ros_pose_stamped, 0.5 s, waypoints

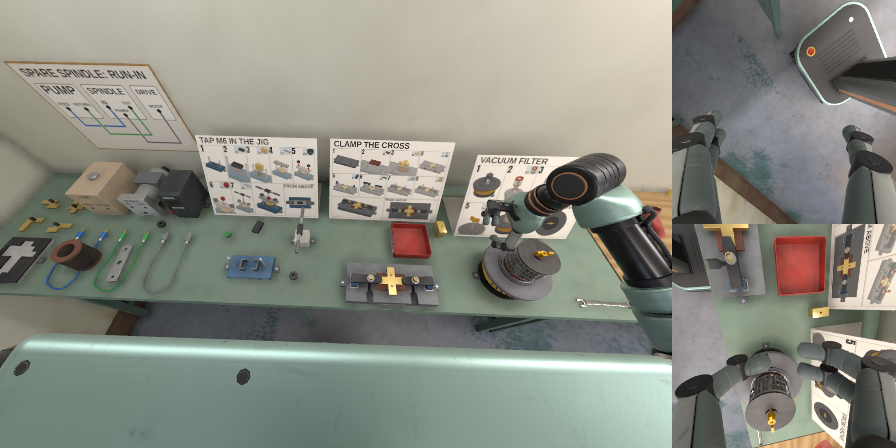R 431 -387 1107, 16 3 -99, 99 -3 16, 25, tips 0 -22 130, 12 21 130, -12 20 130. L 108 331 832, 0 0 -100, -64 -77 0, 126, tips 0 75 145, 12 -74 147, -12 -74 147. Base. Camera 119 5 1609, 54 2 -84, 3 -100 0
right_pose: {position: {x: 0.4313, y: -0.3875, z: 1.1069}, orientation: {x: 0.716, y: 0.693, z: 0.069, w: 0.043}}
right_gripper: {position: 0.0251}
right_thumb: {thumb_x: 0.0000, thumb_y: -0.0217, thumb_z: 0.1300}
right_index: {index_x: 0.0115, index_y: 0.0207, index_z: 0.1303}
right_middle: {middle_x: -0.0115, middle_y: 0.0203, middle_z: 0.1301}
left_pose: {position: {x: 0.1078, y: 0.3314, z: 0.8317}, orientation: {x: 0.940, y: -0.342, z: 0.000, w: 0.001}}
left_gripper: {position: 0.1261}
left_thumb: {thumb_x: 0.0000, thumb_y: 0.0751, thumb_z: 0.1455}
left_index: {index_x: 0.0115, index_y: -0.0741, index_z: 0.1465}
left_middle: {middle_x: -0.0115, middle_y: -0.0741, middle_z: 0.1465}
base: {forward: 0.0000, left: 0.0000, turn_left: 0.000}

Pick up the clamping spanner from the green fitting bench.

right_pose: {position: {x: 0.4318, y: -0.3894, z: 1.1061}, orientation: {x: 0.716, y: 0.693, z: 0.069, w: 0.042}}
right_gripper: {position: 0.0253}
right_thumb: {thumb_x: 0.0000, thumb_y: -0.0211, thumb_z: 0.1293}
right_index: {index_x: 0.0115, index_y: 0.0209, index_z: 0.1304}
right_middle: {middle_x: -0.0115, middle_y: 0.0206, middle_z: 0.1302}
left_pose: {position: {x: 0.1082, y: 0.3300, z: 0.8323}, orientation: {x: 0.940, y: -0.342, z: 0.000, w: 0.000}}
base: {forward: -0.0009, left: -0.1498, turn_left: -0.001}
